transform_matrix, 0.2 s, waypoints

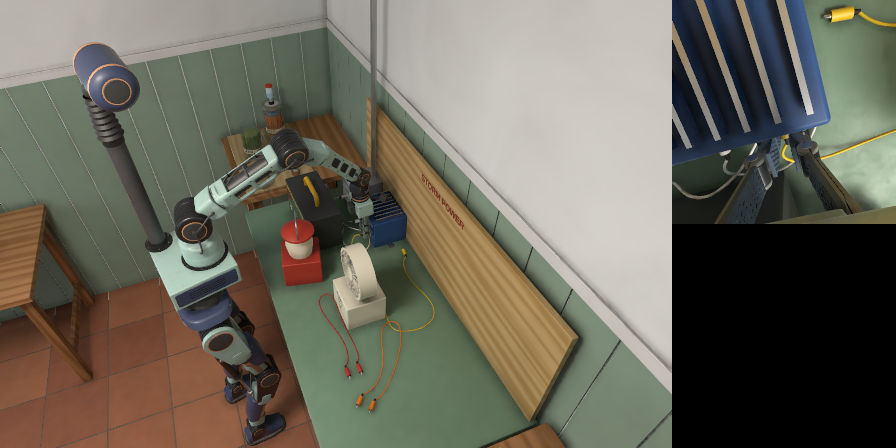R 622 -40 863, 8 -2 -100, -24 -97 0, 12. Base. Camera -112 -1129 2149, 35 64 -69, 85 -53 -5
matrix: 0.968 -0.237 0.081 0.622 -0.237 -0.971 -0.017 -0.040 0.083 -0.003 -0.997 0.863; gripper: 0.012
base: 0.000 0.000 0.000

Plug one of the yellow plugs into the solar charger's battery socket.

matrix: 0.970 -0.229 0.084 0.634 -0.229 -0.973 -0.013 -0.043 0.085 -0.006 -0.996 0.863; gripper: 0.000
